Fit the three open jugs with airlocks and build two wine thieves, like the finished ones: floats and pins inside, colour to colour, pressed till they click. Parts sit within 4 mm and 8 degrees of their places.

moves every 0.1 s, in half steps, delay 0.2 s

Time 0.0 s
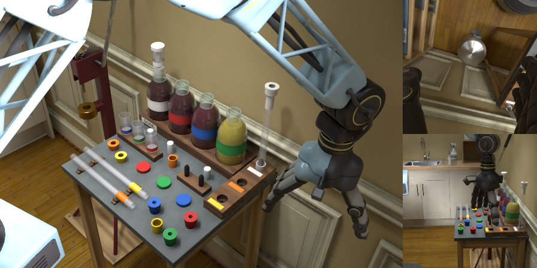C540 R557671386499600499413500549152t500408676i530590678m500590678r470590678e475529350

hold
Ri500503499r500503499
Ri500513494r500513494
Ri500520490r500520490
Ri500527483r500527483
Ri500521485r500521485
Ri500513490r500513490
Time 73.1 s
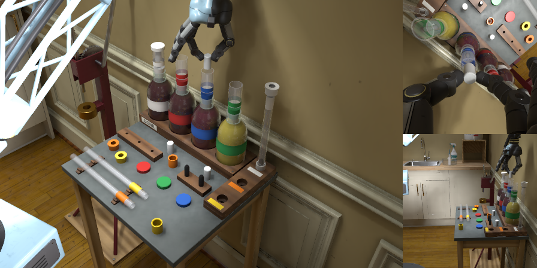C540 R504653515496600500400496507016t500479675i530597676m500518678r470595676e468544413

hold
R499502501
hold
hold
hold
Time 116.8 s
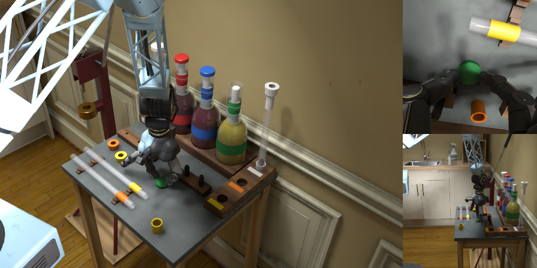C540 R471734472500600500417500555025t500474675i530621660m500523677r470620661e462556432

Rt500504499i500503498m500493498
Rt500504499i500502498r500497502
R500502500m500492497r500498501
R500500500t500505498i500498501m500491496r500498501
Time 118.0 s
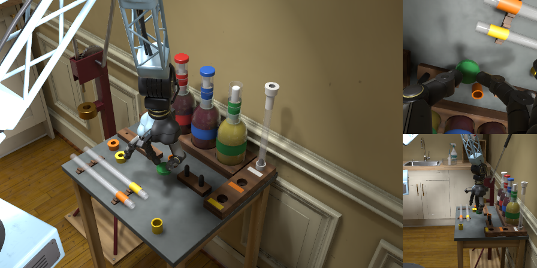C540 R474710470501600501412500547021t500476675i530603672m500520676r470603672e461538413

R560388519499476501500i500496502r500496502
R562392525499476501500
R568398533500474500500i500497501r500497502
R574404539500474500500
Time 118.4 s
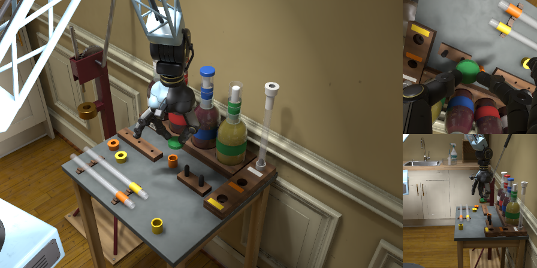C540 R484687472500600500405500531020t500476675i530598675m500520677r470597675e462530397

R581410546500476500500
R584416551500476500500
R588424556500478500500
R590432560500480500500
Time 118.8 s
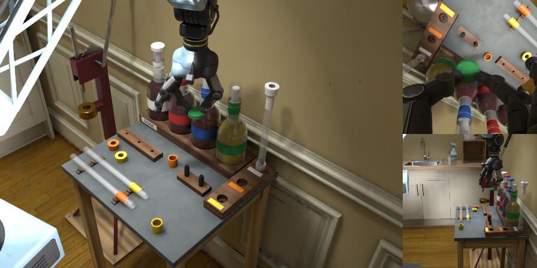C540 R500667480500600500401500514020t500476675i530595676m500520677r470595676e466530392

R584450560500484500500
R573472554501488499500
R551498539500492497500
R529518522
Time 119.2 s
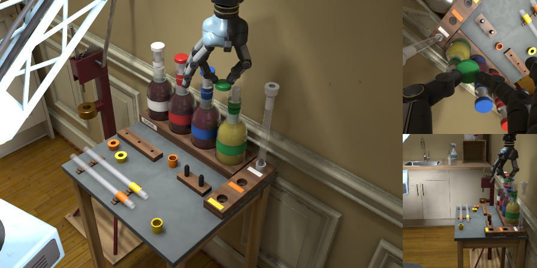C540 R517655492499600500400499501020t500476675i530595676m500520677r470595676e474538397

R511520511
hold
R501500499
hold
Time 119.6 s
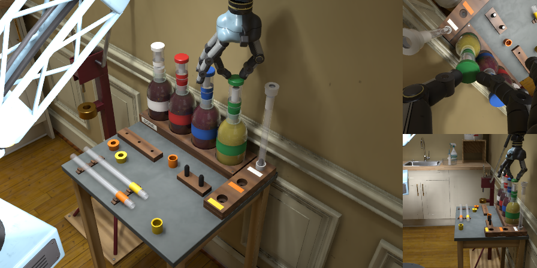C540 R523657496500600500400500498020t500476675i530595676m500520677r470595676e476542400

hold
R499504501
R499508501
R499510501
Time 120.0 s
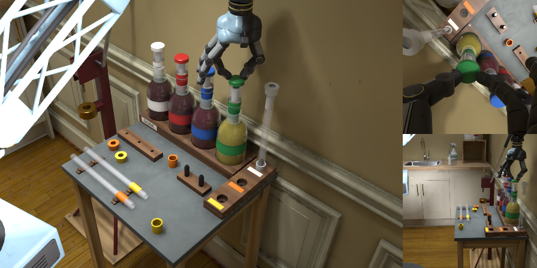C540 R523657496500600500400500498020t500476675i530595676m500520677r470595676e476542400

R500512500
R500512500
R500512500
R500512500
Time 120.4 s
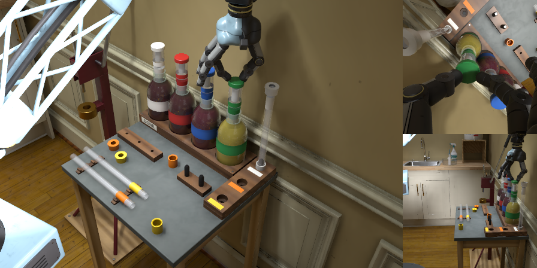C540 R523659496500600500400500498020t500476675i530595676m500520677r470595676e477543400

R499512499
R499512499
R499516499
R500520500
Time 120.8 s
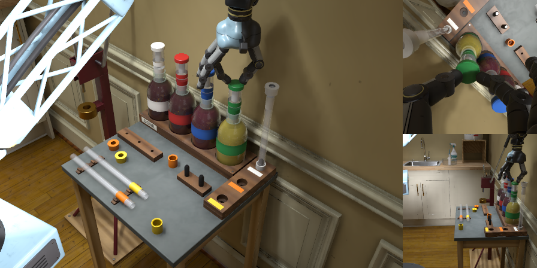C540 R523661496501600500400501498020t500476675i530595676m500520677r470595676e477543401

R500526500
R500530500
R499532499
R499536499
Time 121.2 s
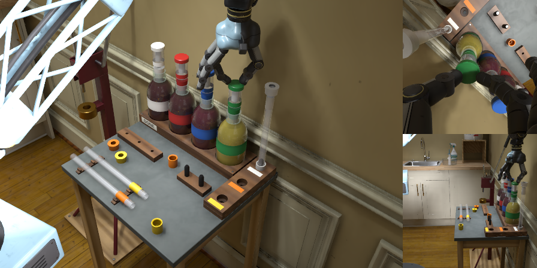C540 R523661496501600501400501498021t500477675i530595676m500521677r470595676e477544401

R499538499
hold
R501502501500500503500
hold
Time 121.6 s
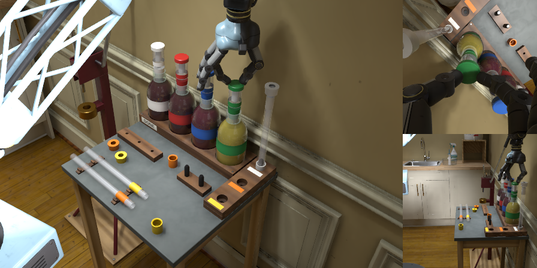C540 R523662496502600501400502498021t500477674i530595676m500521676r470595676e477543401

R500504500
hold
hold
hold
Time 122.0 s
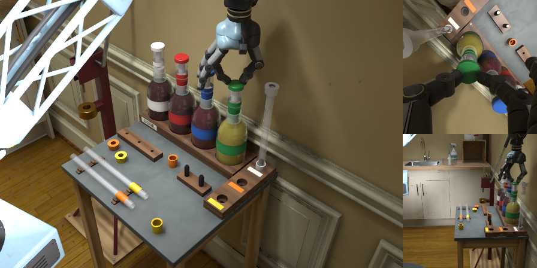C540 R523661496502600501400502498021t500477675i530595676m500521677r470595676e477543401

R499502499499498504500t500510496i500501500m500483493r500502499
R499500499t500502499i500512494m500493497r500512493
Rt500493501i500518490m500506501r500521487
R499500499t500489501i500524484m500511501r500518489
Rt500488502i500518487m500512502r500516489
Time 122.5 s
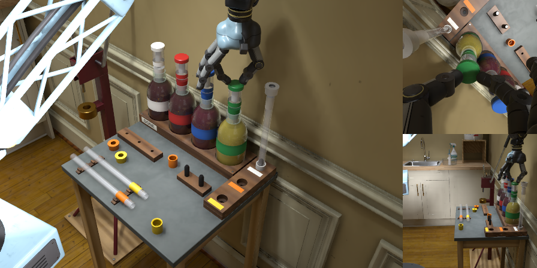C540 R523661496500600501400500498021t500476675i530602673m500521677r470602673e477544401

R501498499t500490501i500511491m500507501r500511491
R496482499t500496500i500505496
R487468499t500499500
R456466496t500501500r500502498
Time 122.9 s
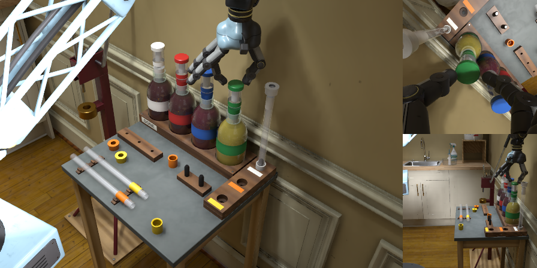C540 R523661496500600500400500498043t500465676i530623658m500531678r470622659e477543400

R421478492
R391502491499500501500t500501500
R378528490
R387560490
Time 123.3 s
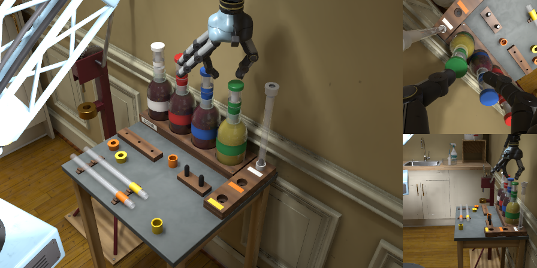C540 R511655495500600501400500498043t500465676i530625657m500532678r470624657e470536398

R399582488500500503500
R419602491499500504500
R436616494499500504500
R453624496
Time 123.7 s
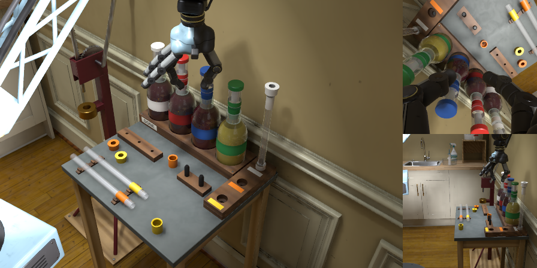C540 R489669493499600500400499498043t500466676i530625657m500532678r470625657e465534402

R463628498500500503500
R473630496
R482630499
R489620497501500501500
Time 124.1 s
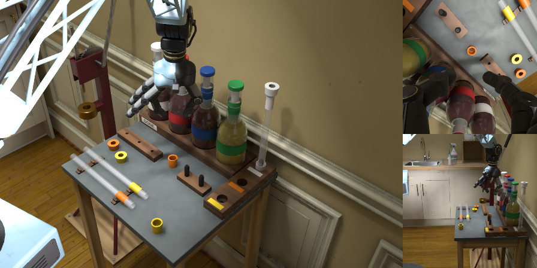C540 R479695492497600499400497498043t500466676i530625657m500532678r470625657e469545413

R494606497
R497582497501500501500
R499560499
R500530500
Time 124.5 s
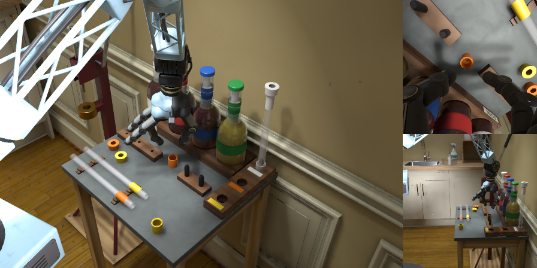C540 R477719492496600499400496498043t500466676i530625657m500532678r470625657e474558423

R500510500
hold
hold
R503502503
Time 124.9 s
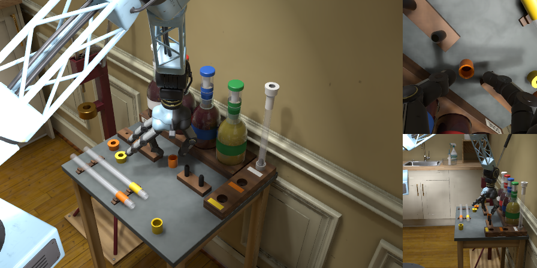C540 R477725492496600499400496498043t500466676i530625657m500532678r470625657e474561425

R504504504
R504508504
R503512503
R501518501
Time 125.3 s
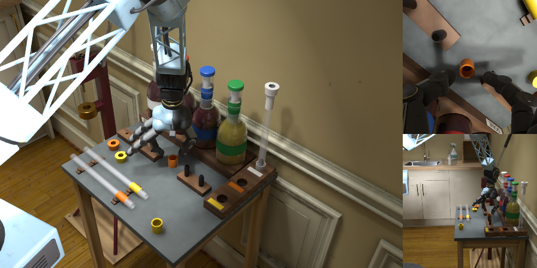C540 R477725492496600499400496498043t500466676i530625657m500532678r470625657e475562426

R500522500
R500522500
R500520500
R500514500
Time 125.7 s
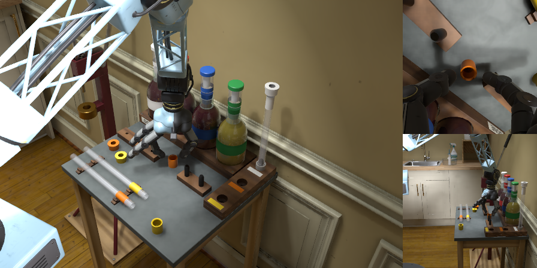C540 R477729492496600499400496498043t500466676i530625657m500532678r470625657e475565427

R501508499
hold
hold
hold
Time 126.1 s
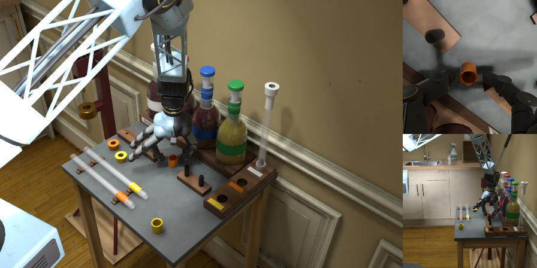C540 R478732492496600499400496498043t500466676i530625657m500532678r470625657e476566428

R499500499t500503500m500496500
Rt500507500m500493500
Rt500510500m500490500
Rt500505500m500495500
Rt500505500m500495500
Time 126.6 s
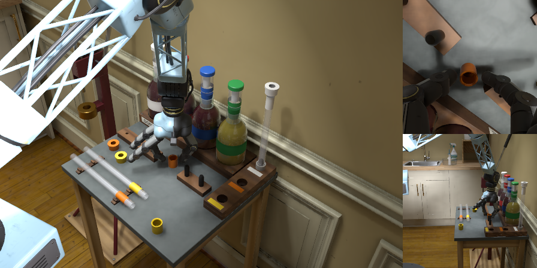C540 R477732492496600499400496498034t500470676i530625657m500527678r470625657e476566428

Rt500502499i500499501m500495498r500499501
Rt500508497i500496503m500487495r500497503
R500496500t500513495i500493506m500479492r500494505
R501476499t500514495i500493506m500479492r500492506
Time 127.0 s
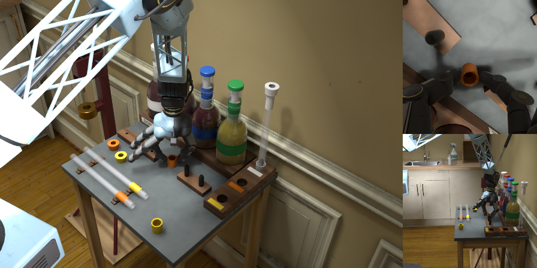C540 R477732492496600499400496498026t500473676i530624657m500523678r470624657e476566428

R504450493i500492506r500492506
R522424474i500492506r500492506
R542414454i500492506r500492505
R569424438i500492505r500492505
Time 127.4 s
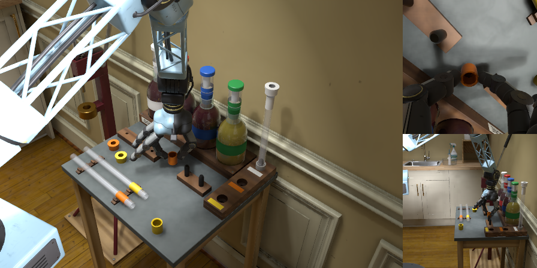C540 R478725491496600500400496498024t500474675i530615665m500522677r470615664e475559423

R590446428i500492505r500492505
R610470431500500500500r500493504
R620486438i500494503r500493504
R625502452r500493504
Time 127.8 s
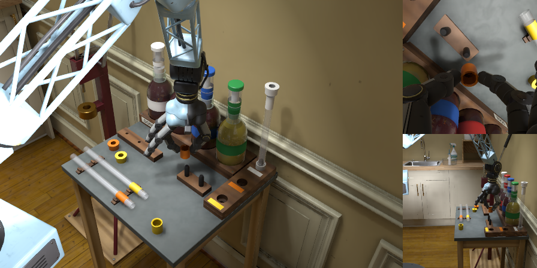C540 R493711478496600500400496498024t500474675i530605671m500522677r470606670e481551406

R627514462
R617532472i500496502r500494503
R599542482
R561548492i500496502
